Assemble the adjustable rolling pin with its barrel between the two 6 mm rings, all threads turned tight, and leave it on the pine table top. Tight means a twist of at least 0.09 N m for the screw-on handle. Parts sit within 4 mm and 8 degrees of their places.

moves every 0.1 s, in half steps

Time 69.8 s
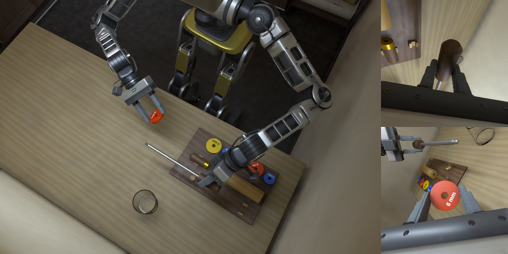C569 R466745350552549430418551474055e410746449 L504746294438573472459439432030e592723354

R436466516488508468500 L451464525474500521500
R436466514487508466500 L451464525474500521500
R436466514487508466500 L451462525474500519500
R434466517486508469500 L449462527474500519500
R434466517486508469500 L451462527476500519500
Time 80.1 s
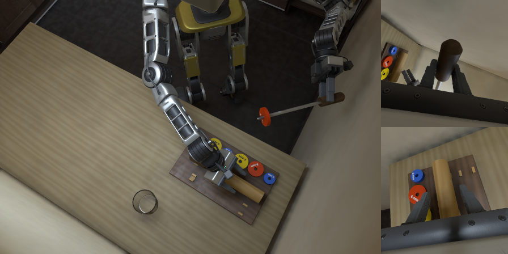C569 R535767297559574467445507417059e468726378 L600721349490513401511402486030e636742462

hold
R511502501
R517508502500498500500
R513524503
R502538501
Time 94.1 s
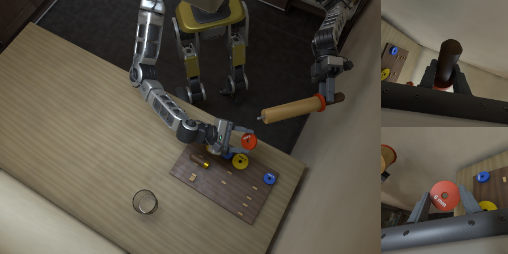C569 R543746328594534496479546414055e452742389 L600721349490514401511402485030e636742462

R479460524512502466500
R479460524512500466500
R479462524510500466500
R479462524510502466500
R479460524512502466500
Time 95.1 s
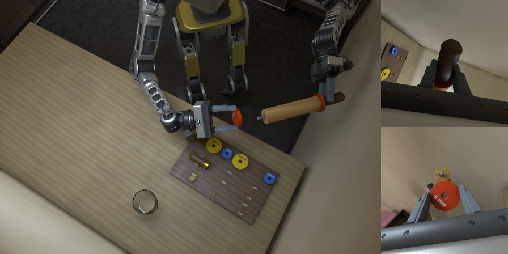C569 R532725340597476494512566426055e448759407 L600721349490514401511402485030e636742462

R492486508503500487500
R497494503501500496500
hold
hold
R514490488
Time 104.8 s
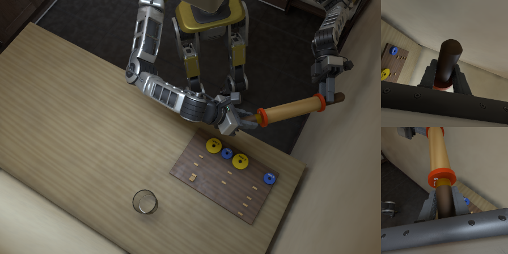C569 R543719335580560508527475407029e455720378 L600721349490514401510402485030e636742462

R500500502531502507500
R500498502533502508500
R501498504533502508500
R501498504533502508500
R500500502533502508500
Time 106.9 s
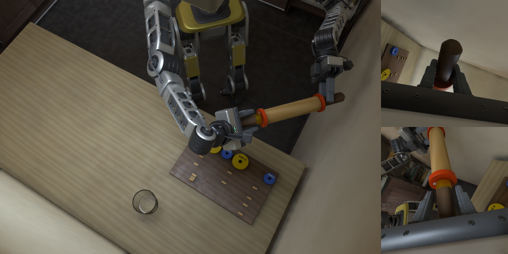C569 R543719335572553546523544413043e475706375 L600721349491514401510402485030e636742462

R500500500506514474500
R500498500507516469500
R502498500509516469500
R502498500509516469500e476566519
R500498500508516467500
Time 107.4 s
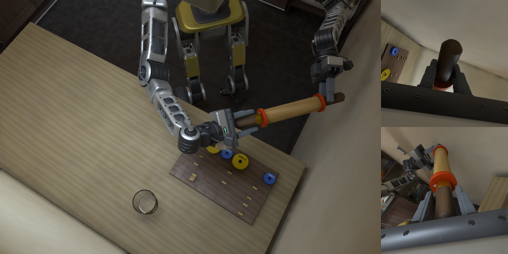C569 R543718335589528537522544413043e465723378 L600721349491514401510402485030e636742462

R498498499509514469500
R498496499508512473500
R500498500505512478500
R500500500503508487500
hold
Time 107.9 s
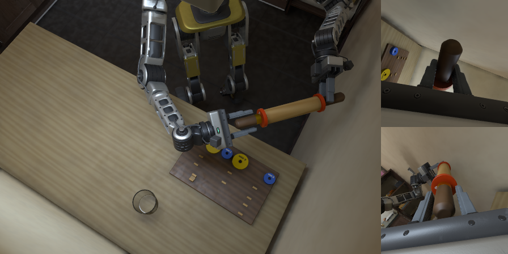C569 R543718335596505527522544413043e461736383 L600721349491514401510402485030e636742462

R500498502
hold
hold
R500500500498500499497
R500500500488498495500
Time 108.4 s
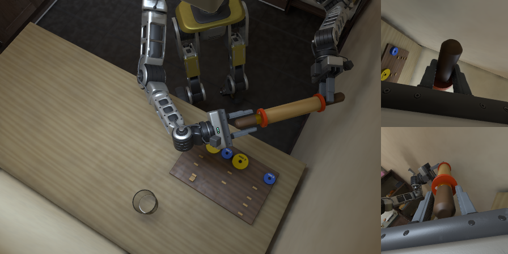C569 R543718335596505527522544413040e461736383 L600721349491514401510402485030e636742462

R500500500458496488500
R500498500425496480500
R500498502411496475500
R500500502409496474500
R500500500407496474500
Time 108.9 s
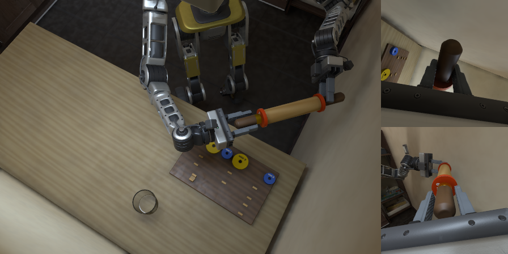C569 R543718335596505527528487405040e463737383 L600721349491514401510402485030e636742462

R500500500407496474500
R500500502409494474500
R499500502409494474500
R498500500409496474500
R500500500409496474500
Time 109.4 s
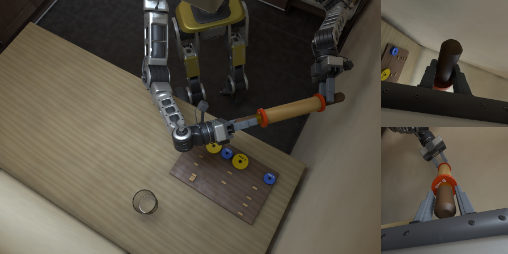C569 R543718335596504527518414452040e465738384 L600721349491514401510402485030e636742462

R500500500407496474500
R500500500414496477487
R500500500445498485500
R500498500483500496500
R500500502535502510500
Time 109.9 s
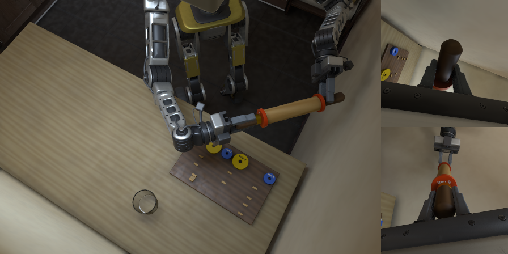C569 R543718335596505527500402517030e466738384 L600721349491514401510402485030e636742462

R500500500580504523500e500500500
R500500500600504528500
R500498500602506530500
R500498502602506530500
R500500502602504530500
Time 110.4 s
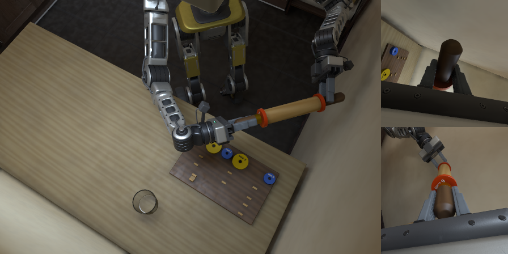C569 R543718335596505527522426436030e465738384 L600721349490514401510402485030e636742462

R500500500604504529500
R500500500602506530500
R500500502602506528500
R500500502602506528500
R500500500602504530500
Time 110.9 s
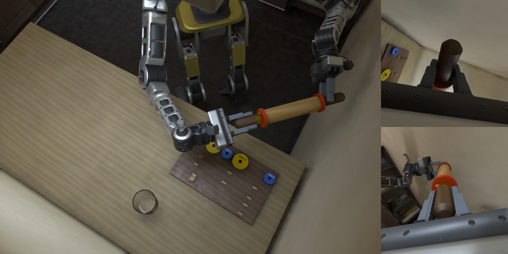C569 R543718335596504527526517405030e461736383 L600721349490514401510402485030e636742462

R500498500602504530500
R500500502602506530500
R500500502602506530500
R500500502602506530500
R500500500602506530500e496494499
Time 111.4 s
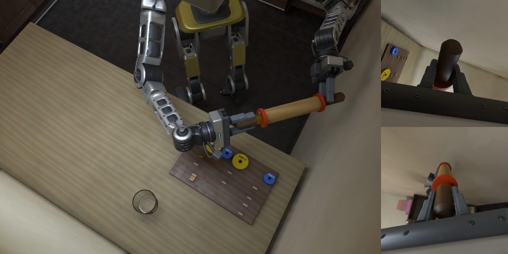C569 R543718335596505527509588454030e458733382 L600721349490514401510402485030e636742462

R500500500602504530500
R500500500602504530500
R500500502602506530500
R500500502602506530500
R500500502602506530500
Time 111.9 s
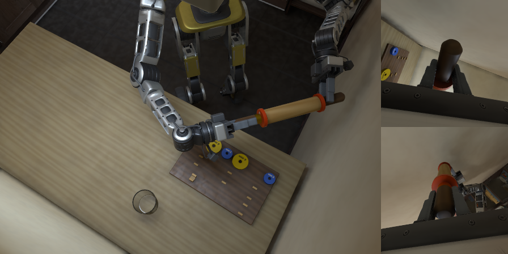C569 R543718335596505527480581555030e456731382 L600721349490514401510402485030e636741462

R500500500602504530500
R500500500602504528500
R500500502602506530500
R500498502602506530500
R500498500602504530500
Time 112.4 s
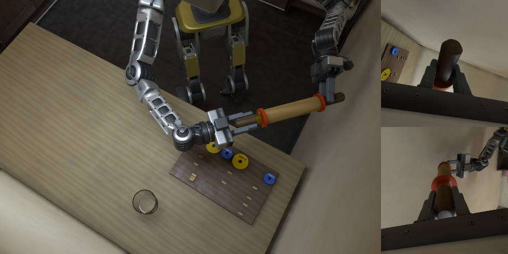C569 R543718335596505527473504596030e453727381 L600721349490514401510402485030e636741462

R500500500602504530500
R500500502602506530500
R500500502602506530500
R500500500596504527500
R502500500560502516500
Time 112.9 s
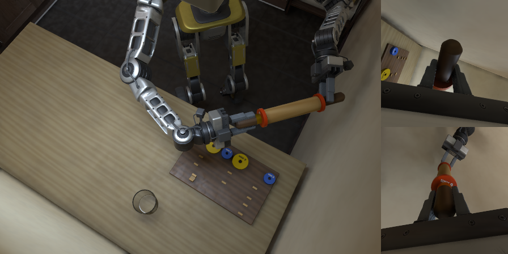C569 R543718335596505527490413549030e450723380 L600721349491514401510402485030e636742462

hold
R500498502502500501500
hold
hold
R500500500498500499510
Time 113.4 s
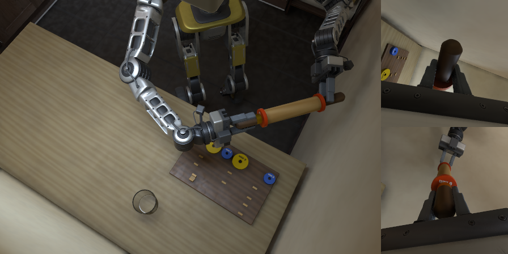C569 R543718335596505527493409541030e450722379 L600721349491514401510402485030e636742462

R500500500486500495500
R500500500451498486500
R500500502415496476500
R500500502398494472500
R500500500396494471500
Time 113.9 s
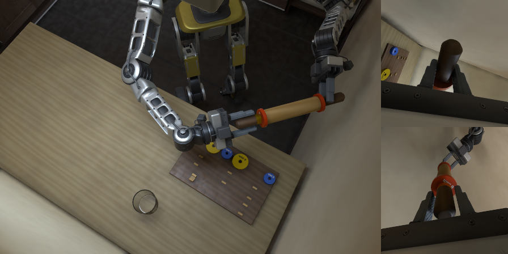C569 R543718335596505527479446581040e451725380 L600721349491514401510402485030e636742462

R498500500395496469500
R498500500393496469500
R500500502394494471500
R500498502396494471500e516518504
R500500500395496469500
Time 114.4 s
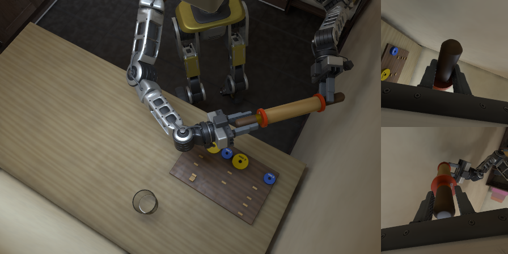C569 R543718335596505528473544586040e454729381 L600721349491514401510402485030e636742462

R500500500393496469500
R500498500394496471500
R500498502396494471500
R500500502396494471500
R500500500395496469500
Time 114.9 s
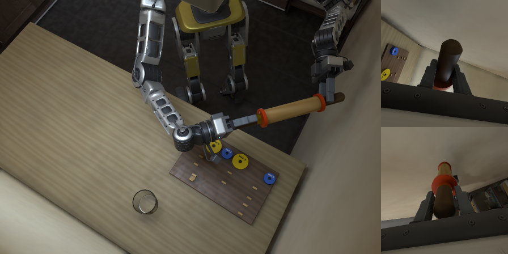C569 R543718335596505527493600506040e458733382 L600721349491514401510402485030e636742462

R500500500393496469500
R500500500394494471500
R500498500396494471500
R500498500395494469500
R499500502393496469500
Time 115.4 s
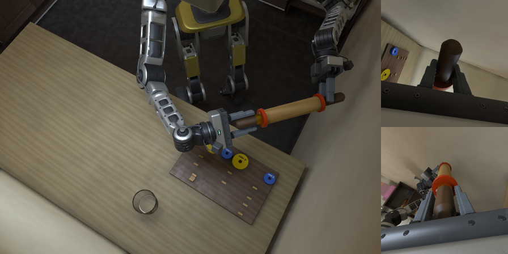C569 R543718335596504528520557420040e461735383 L600721349491514401510402485030e636742462

R500500500396496471500
R500500500396494471500
R500500500393494469500
R500500502393496469500
R500500502396496471500
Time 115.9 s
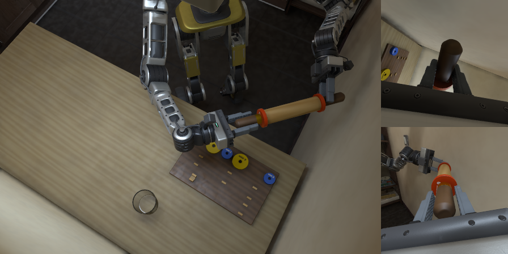C569 R543718335596505527526458413040e463737384 L600721349491514401510402485030e636742462

R500498500396494471500e517506502
R500500500394494471500
R500500500393494469500
R499500502402496471488
R500500500435498481500
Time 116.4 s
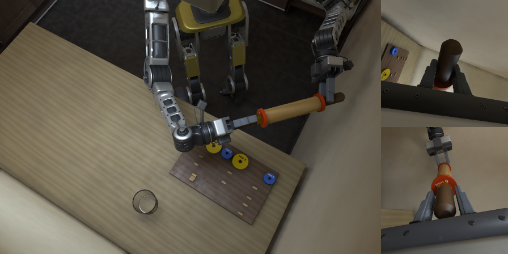C569 R543718335596504527508401489034e466739384 L600721349491514401510402485030e636742462

R500498500480498495500
R500498500535502510500
R500500502578504523500
R500500500596504527497
R500500500598504529500
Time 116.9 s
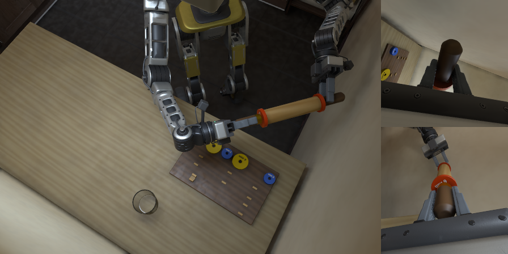C569 R543718335596505527517413454030e465738384 L600721349491514401510402485030e636742462

R500500502600504528500
R499500502600506528500e494500500
R499500502600506528500
R500500500600504528500
R500500500598504529500
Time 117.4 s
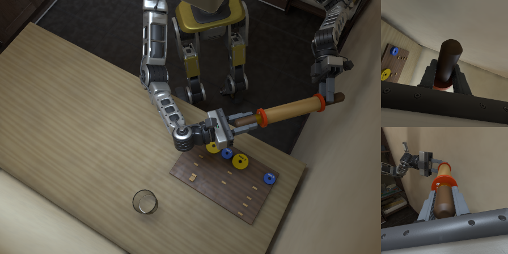C569 R543718335596505527528492404030e463737383 L600721349491514401510402485030e636742462

R500498502598504529500
R500498502600506528500
R500500502600506528500
R500500500598504527500
R500500500598504527500
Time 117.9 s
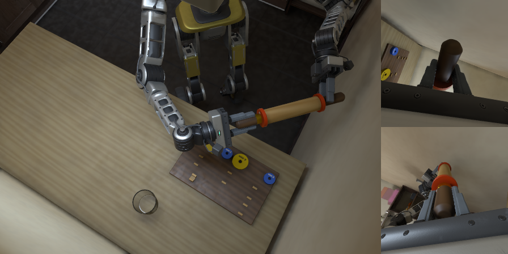C569 R543718335596505527514578439030e460734383 L600721349490514401510402485030e636742462

R500500500600504528500
R500498502600506528500
R500498502600506528500
R500498500600504528500
R500500500600504528500e495492497
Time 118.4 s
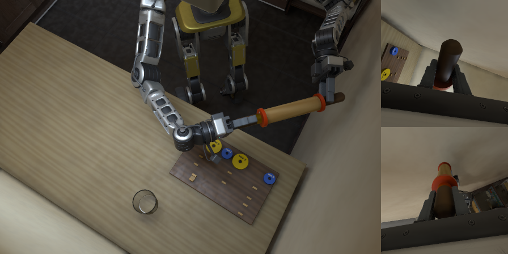C569 R543718335596505527490598518030e457731382 L600721349490514401510402485030e636742462

R500500500598506529500
R500500502598506527500
R500500502600506526500
R500500500600504528500
R500498500598504529500
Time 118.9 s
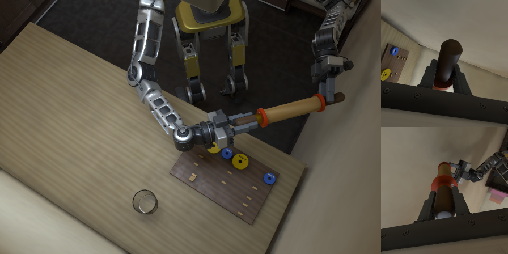C569 R543718335596504527473538589030e454729381 L600721349490514401510402485030e636742462

R500498500598504529500
R500500502600506528500
R500500502600506528500
R500500500600504528500
R500500500598504529500
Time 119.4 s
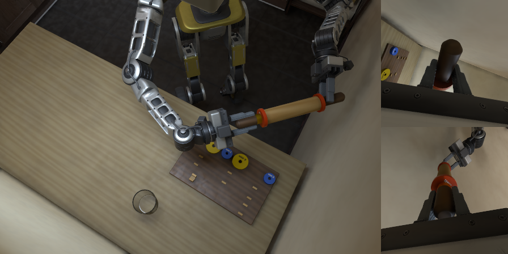C569 R544718335596505527482437575030e451724380 L600721349491514401510402485030e636742462

R500498500591504526500
R500500502558504516500
hold
hold
R500500500500500500500
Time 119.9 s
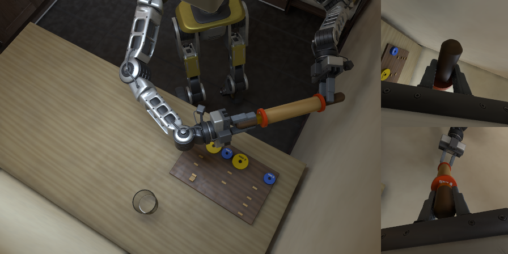C569 R544718335596505527493409541030e450722380 L600721349490514401510402485030e636742462

R500500500500500500510
R500500500498500499500
R500498500487500497500
R500498502451498488500
R500500502414496477500
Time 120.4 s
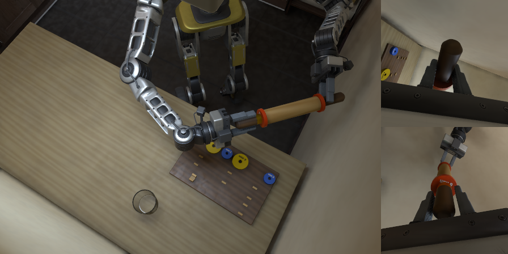C569 R544718335596505527489417555040e450723380 L600721349491514401510402485030e636742462

R500502502398494470500e514524505
R500498500395494469500
R500500500396494471500
R500500500394496471500
R498500500393496469500
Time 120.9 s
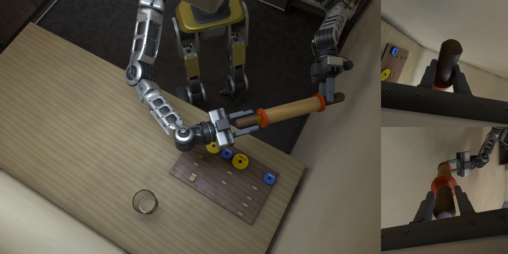C569 R544718335596505527473505596040e453728381 L600721349491514401510402485030e636742462

R498500500395494469500
R500500500396494471500
R500498502394496471500
R500500502394496471500
R500500500396494471500
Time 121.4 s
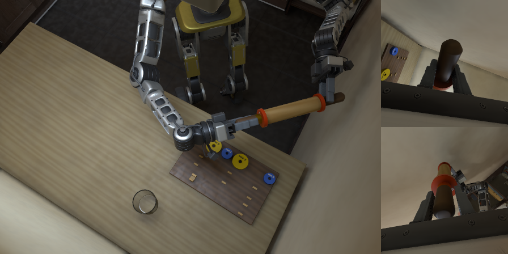C569 R544718335596505527483588544040e456731382 L600721349491514401510402485030e636742462

R500498500395494469500
R500500500395496469500
R500500502395496469500
R500498502394494471500
R500500500394494471500
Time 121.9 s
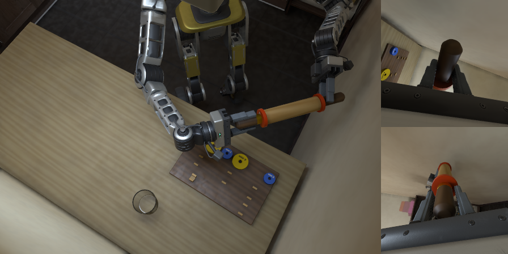C569 R544718335596504527508590458040e459734382 L600721349491514401510402485030e636742462

R500500500395496469500
R500500500395496469500
R500500500394494471500e518510506
R500500500394494471500
R500500502396494471500
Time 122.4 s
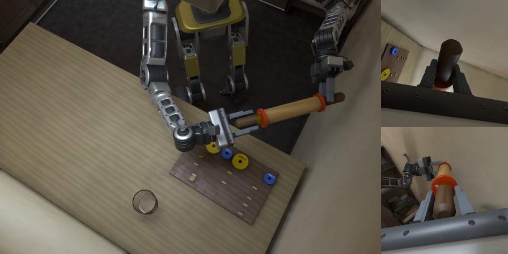C569 R544718335596505527528498404040e463737383 L600721349491514401510402485030e636742462

R500498502395494469500
R498498500393496469500
R498500500394496471500
R500500500396494471500
R502498501395494469500
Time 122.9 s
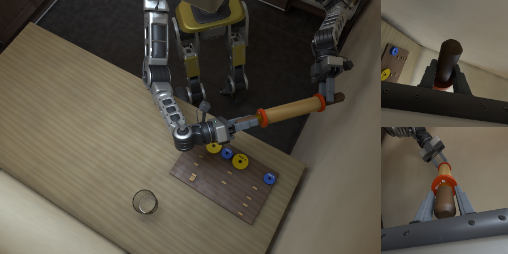C569 R544718335596505527518413453040e466738384 L600721349491514401510402485030e636742462

R500500502400496472488
R498500500436498483500
R498498500480498495500
R500500500534500510500
R500500500578504521500
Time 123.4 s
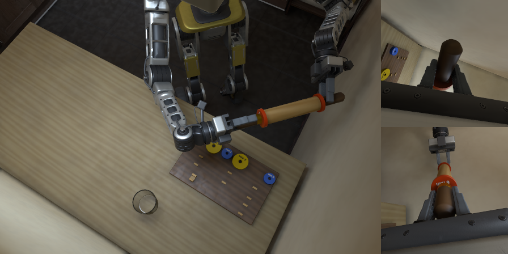C569 R544718335596505527508401489030e466738384 L600721349491514401510402485030e636742462

R500500500598504527497
R498500500600504528500e496498499
R498498500598504529500
R500498502600504528500
R500500502600506528500
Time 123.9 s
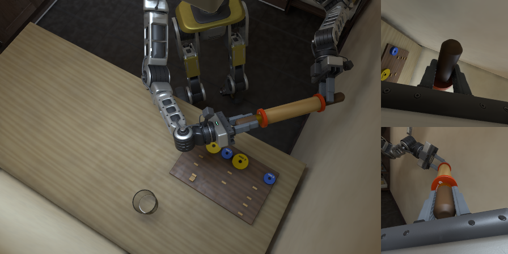C569 R544718335596505527527455415030e464737384 L600721349491514401510402485030e636742462

R499500502600506528500
R498500500600504526500
R500500500598504527500
R500498500598504529500
R500498500600504528500
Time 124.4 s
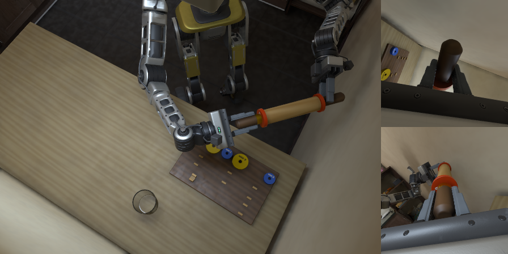C569 R544718335596505527523539411030e461735383 L600721349490514401510402485030e636742462

R500500500600506528500
R499500502600506528500
R499500502600506528500e494498500
R500500500598504527500
R500500500598504527500
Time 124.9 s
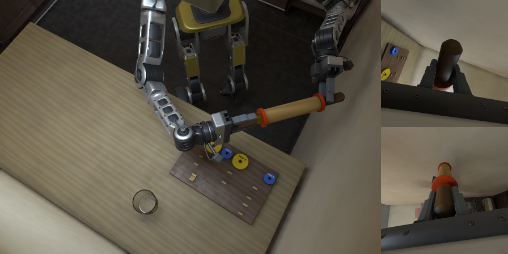C569 R544718335596504527498599490030e459734382 L600721349490514401510402485030e636741462

R500498500600506528500
R500498500600506528500
R500500500600504528500
R500500500600504528500
R500498500598506529500
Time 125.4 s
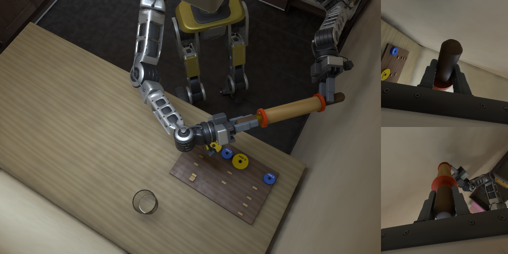C569 R544718335596505528476563574030e456730381 L600721349491514401510402485030e636742462

R500498502598506529500
R500500502600506528500
R500500500600504528500
R500500500598504529500
R500500500598506529500
